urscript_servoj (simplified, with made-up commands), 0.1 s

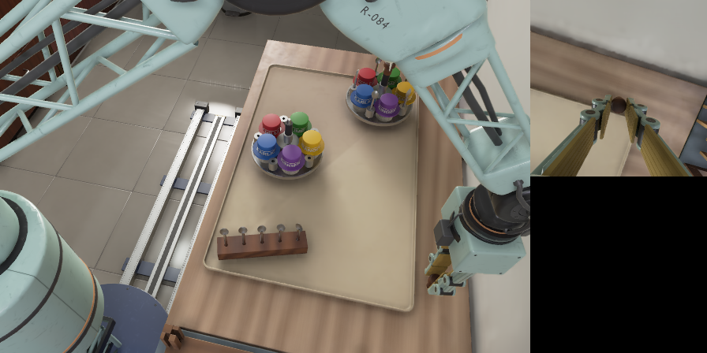R joints 78 51 90 0 39 2, 213 -849 885, 1 -1 -100, -99 -17 0, 27. Torso joints 156. Camera -180 -590 1684, 57 13 -81, 23 -97 0
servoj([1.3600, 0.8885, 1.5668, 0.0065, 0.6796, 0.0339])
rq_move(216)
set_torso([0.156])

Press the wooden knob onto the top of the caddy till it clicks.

servoj([1.3181, 0.8382, 1.6367, 0.0026, 0.6652, 0.0769])
rq_move(229)
